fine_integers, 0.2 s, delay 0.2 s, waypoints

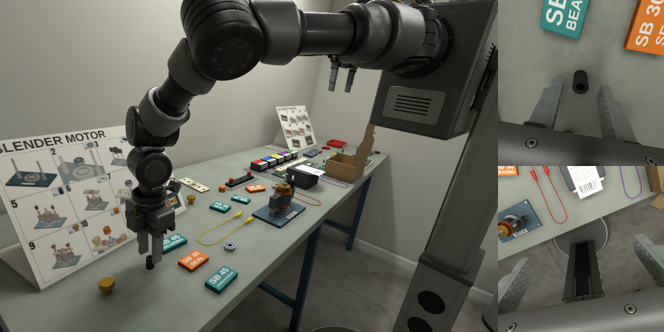R 376 -94 429, 0 0 -100, 0 -100 0, 110. L 343 652 41, -1 0 -100, -98 -19 1, 38. Base. Camera -152 878 447, 66 -68 -32, -68 -72 11
37551,-9400,42921,-31414,11,7,11000,34322,65230,4129,24184,-19967,-58,3787,0,0,0

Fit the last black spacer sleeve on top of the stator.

37576,-9416,42908,-31412,13,9,11000,34472,65137,2347,24231,-20035,-17,3786,0,0,-5
